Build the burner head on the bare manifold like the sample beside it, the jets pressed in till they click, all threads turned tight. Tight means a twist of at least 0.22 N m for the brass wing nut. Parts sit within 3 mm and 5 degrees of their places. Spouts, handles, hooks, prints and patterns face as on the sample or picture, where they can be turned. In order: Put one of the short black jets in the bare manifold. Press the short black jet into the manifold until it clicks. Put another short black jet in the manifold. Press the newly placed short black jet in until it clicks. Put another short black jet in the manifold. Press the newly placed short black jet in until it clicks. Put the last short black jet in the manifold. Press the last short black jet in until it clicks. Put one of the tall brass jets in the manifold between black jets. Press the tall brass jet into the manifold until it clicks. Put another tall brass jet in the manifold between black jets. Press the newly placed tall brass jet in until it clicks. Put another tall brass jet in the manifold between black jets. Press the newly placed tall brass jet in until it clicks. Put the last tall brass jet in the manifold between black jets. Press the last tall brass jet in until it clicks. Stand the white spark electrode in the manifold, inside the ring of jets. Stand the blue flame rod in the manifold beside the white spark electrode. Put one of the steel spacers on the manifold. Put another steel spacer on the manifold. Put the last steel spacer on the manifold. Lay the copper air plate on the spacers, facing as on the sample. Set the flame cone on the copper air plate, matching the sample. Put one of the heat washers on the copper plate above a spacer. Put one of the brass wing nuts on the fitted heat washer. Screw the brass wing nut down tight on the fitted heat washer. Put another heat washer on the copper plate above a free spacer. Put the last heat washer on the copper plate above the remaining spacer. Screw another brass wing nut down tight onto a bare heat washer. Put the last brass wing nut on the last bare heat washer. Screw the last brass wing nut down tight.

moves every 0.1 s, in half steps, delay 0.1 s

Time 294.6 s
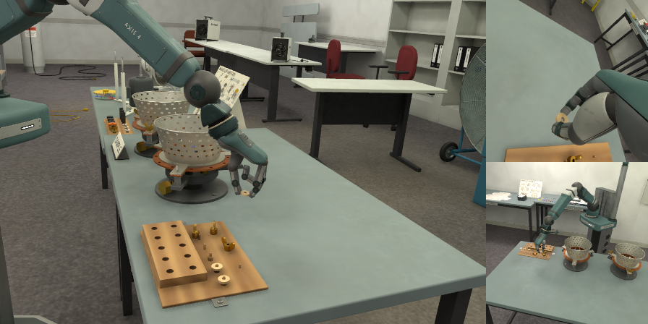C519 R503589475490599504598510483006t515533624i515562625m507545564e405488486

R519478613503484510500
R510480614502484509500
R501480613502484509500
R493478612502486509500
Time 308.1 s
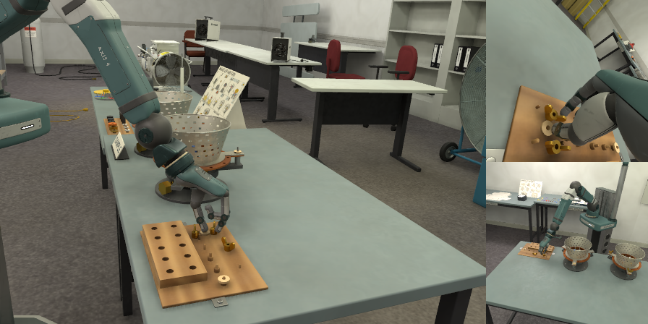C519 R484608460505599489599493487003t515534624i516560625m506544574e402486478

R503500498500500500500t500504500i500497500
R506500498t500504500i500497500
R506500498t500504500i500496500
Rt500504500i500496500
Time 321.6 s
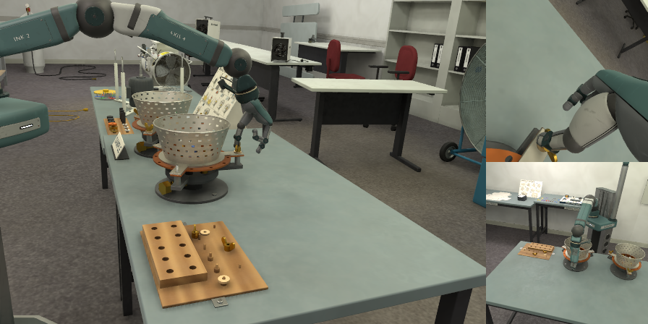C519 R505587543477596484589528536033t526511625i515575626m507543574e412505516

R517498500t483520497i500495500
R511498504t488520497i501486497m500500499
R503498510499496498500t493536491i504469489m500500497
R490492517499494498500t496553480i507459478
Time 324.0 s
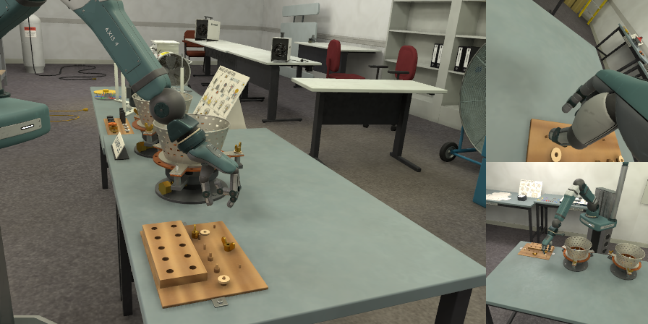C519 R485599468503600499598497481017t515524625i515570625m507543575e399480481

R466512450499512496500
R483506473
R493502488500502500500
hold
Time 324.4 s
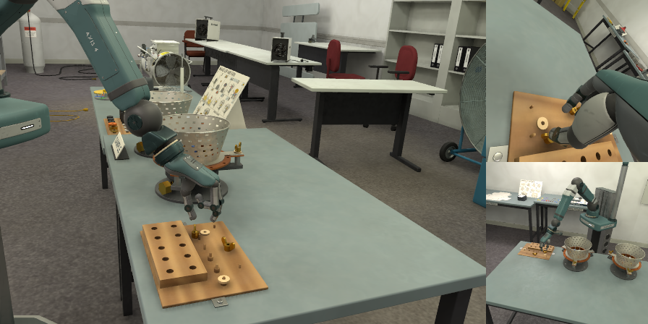C519 R480601460506600498596494474017t515524625i515570625m507543575e397480478

hold
R515500504500498500500t500498500i500502500
R530502507
R534512510500496500500
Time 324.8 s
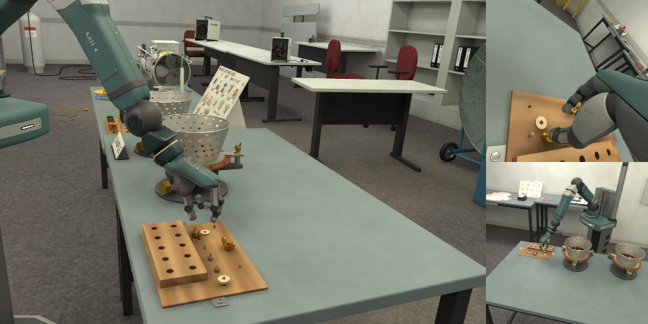C519 R482601460506600498596494474018t515524625i515571625m507543575e399481478

R528524507
R515532504
R504532502
R501518502
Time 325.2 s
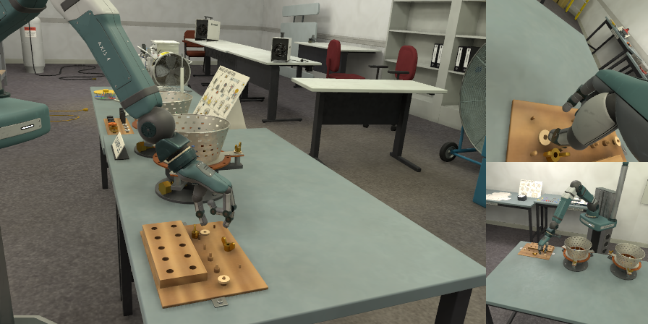C519 R487607461506600499597494476020t515523625i515572625m507543575e403487478

R500506500
hold
hold
R498502501
R498506501
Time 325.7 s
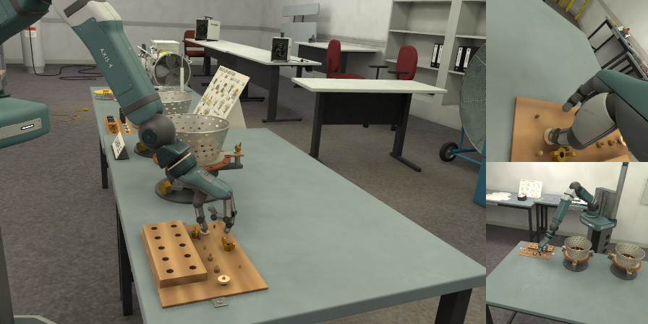C519 R487609461506600499597494476020t515523625i515572625m507543575e403487478

R500506500
R500506500
R500506503
R498506507500498500500
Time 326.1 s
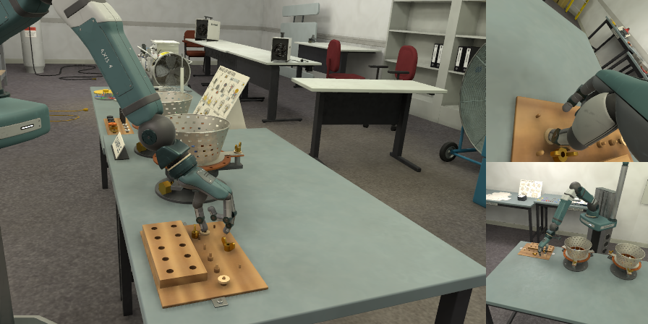C519 R487609462506600499597494476020t514523625i515572625m507543575e403488478

R498506511
R499506513500498500500t502499500
R502506513500498500500t502498500
R504506512500498500500t503498500
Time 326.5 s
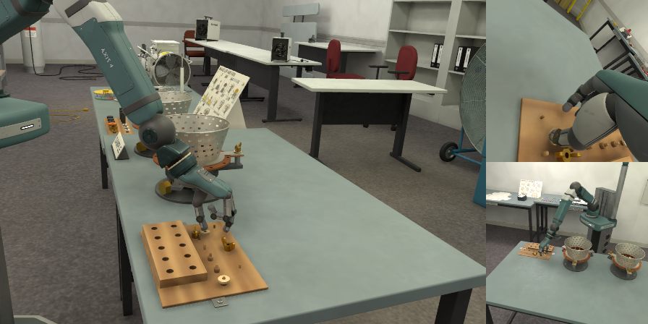C519 R487609464506600499597494477020t514523624i515572625m507543575e404488479

R507506512500498500500
R507504512500498500500
Rt503499500
hold
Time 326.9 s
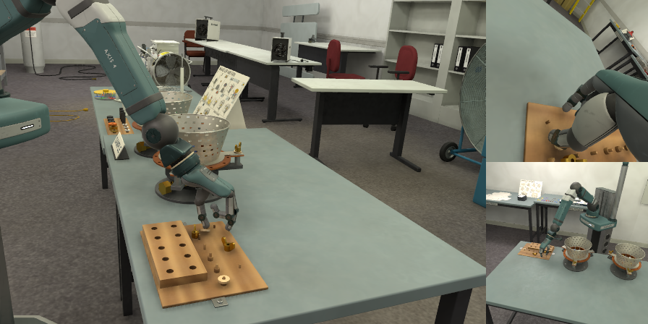C519 R488609466505600499598495479021t516522624i515572625m507543575e404488480

Rt500501500
Rt499501500
hold
Rt499500500
R498498501
R498490501t500510498i501490498m500500499
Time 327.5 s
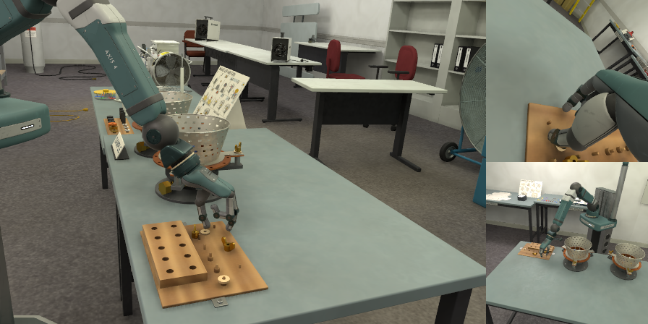C519 R488610466506600499597494479020t516522624i515572625m507543575e404488480

R498478501t500502500i500498500m499500500
R490464497t501514497i502486497m500500498
R481460494t500499501i500501501m499500500
R470472490500502500500t499496501i499504501m500500501
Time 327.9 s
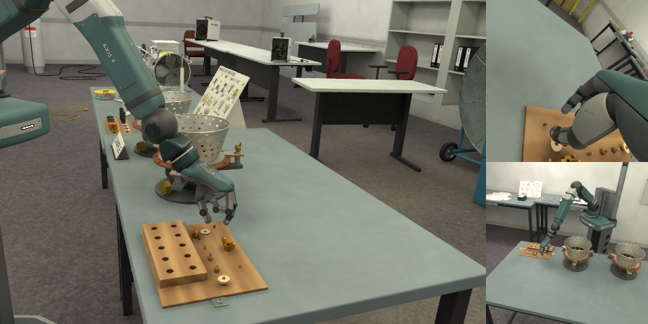C519 R486604466506600499597494478007t516531623i517562624m506543573e400483481

R464488489500504500500m500500501
R475498493
hold
hold
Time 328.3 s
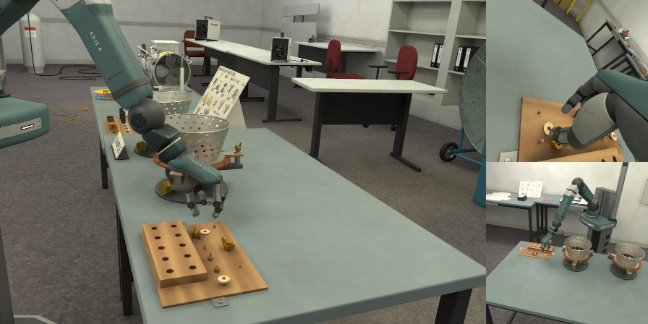C519 R480601464506600499597494477016t515525624i515569625m506543574e398480480

hold
R518508491t500498500i500503500
R537518486
R532532486t500498500i500502500
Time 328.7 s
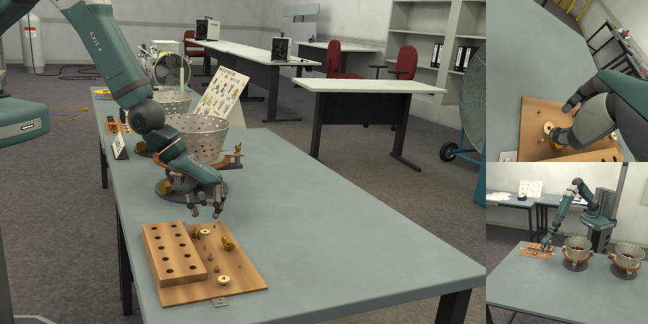C519 R483603463506600498597494477018t515524624i515570625m506543574e400483479

R517536493
R505524496
hold
hold
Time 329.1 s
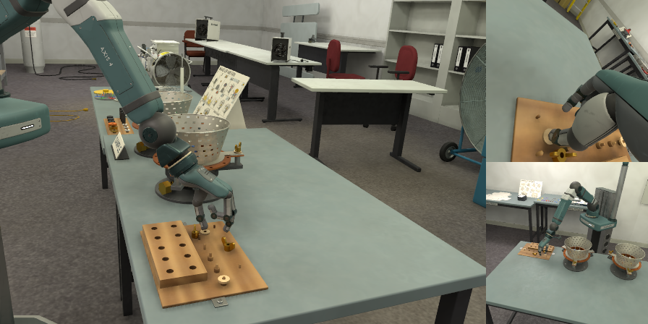C519 R487608462505600498597494476020t515523624i515571625m506543574e403487478

hold
R500504500
R500506500
R500506500
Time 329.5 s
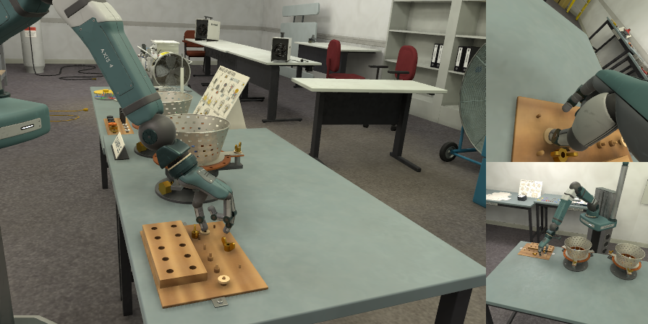C519 R487609462506600498597494476020t515523624i515571625m506543574e403488478

hold
R502506506
R504506509
R505506514500498500500
R505506514t502499501
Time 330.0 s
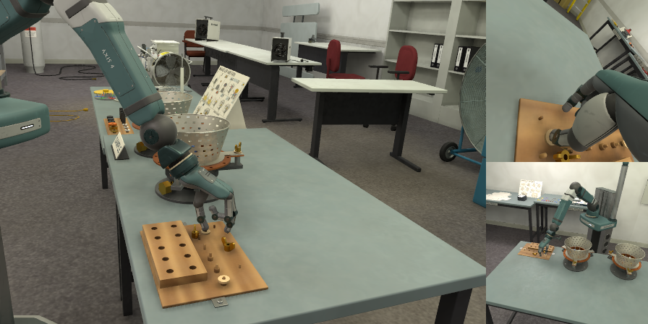C519 R487609463505600499597494477020t513523624i515571625m506543574e404488479

R507504512500498500500
R507506512499498498500t503499501
R504506509499498498500
hold
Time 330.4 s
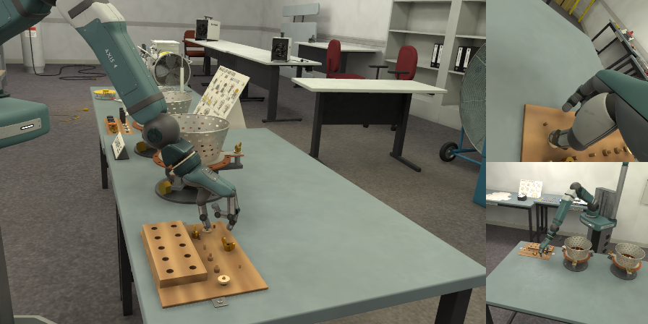C519 R488609466506600499598494479021t514521625i515571625m506543574e404488480

Rt504501500
hold
hold
R502494499t501505499i500497499
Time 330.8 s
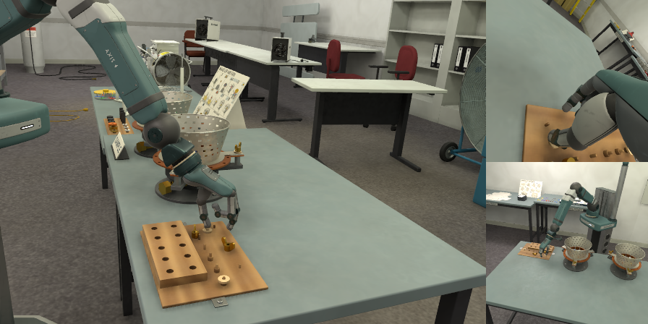C519 R488609466505600499598494479021t515521625i515571625m506543574e404488480

R499482498t501509499i501493499m500500498
R492466496t500508498m500500497
R481460494500502500500t499507499i500494499m500500497
R468470491500504500500t499496501i499503501m500500502
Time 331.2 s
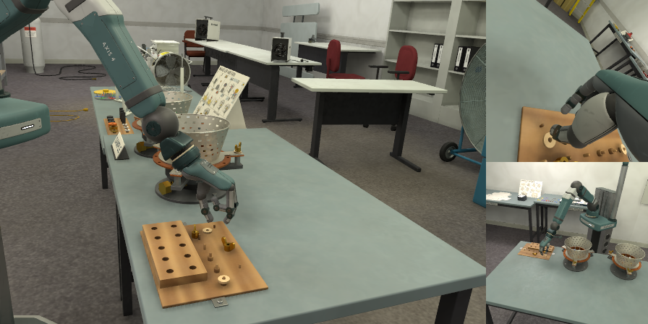C519 R487603465506600498597494478009t516530623i516564624m506543572e401483481

R463488490500504500500i499505501m500500502
R475498493m500500502
R490500497m500500501
hold
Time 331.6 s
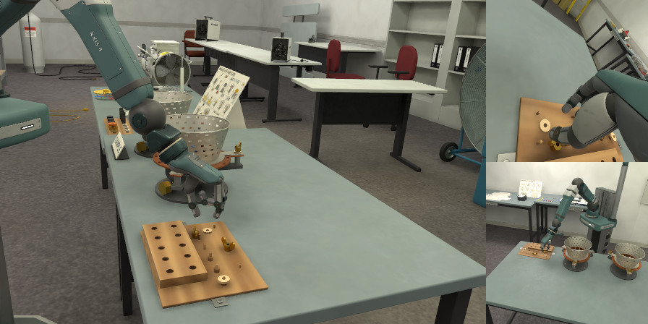C519 R481601464506600498597494477016t515525625i515569625m506543574e398480480

Rt500499500
R504502499t500497500i500502500
R522510499
R537518500
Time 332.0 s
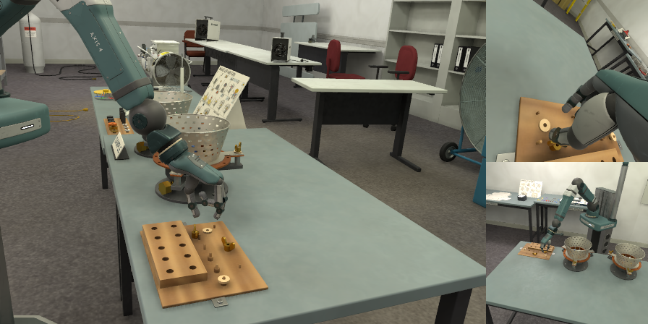C519 R483602463506600498597494477019t515523625i515571625m506543574e399482480

R533530501500498500500
R518536501
R507526500
hold
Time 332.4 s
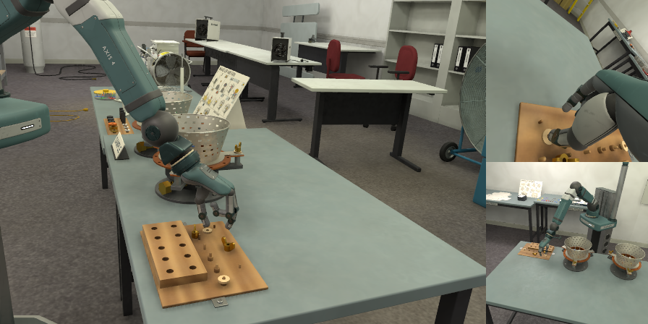C519 R488609464505600499597494478020t515522625i515571625m506543574e404488479

hold
hold
R500502500
R500506500
hold
